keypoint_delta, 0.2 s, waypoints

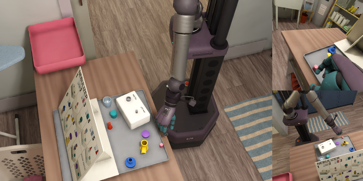R 143 1270 686, 17 97 -14, -64 0 -77, 15, tips 15 26 124, 15 68 125, 6 43 75, -10 40 66, -22 39 59. Base. Camera 1345, -1 81 59, 100 1 0

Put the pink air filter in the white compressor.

R469508509507485429497483455t500500500i500500500m500500500r500500500l500499500 B501500500
